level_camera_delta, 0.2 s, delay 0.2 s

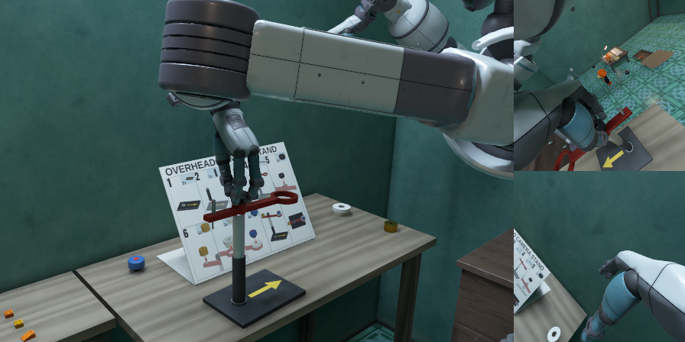R 244 160 1512, 0 100 0, -86 0 51, 119, tips 21 -14 152, 34 130 154, 9 130 155. L -40 348 937, 1 100 0, -58 0 82, 27, tips 21 -32 153, 34 -75 155, 9 -82 155. Camera 627, 0 31 95, 100 -1 0

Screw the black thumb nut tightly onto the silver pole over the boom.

R500500499t500500500i500500500m499500500 L501500502499433501512t500507500i500491500m500492500
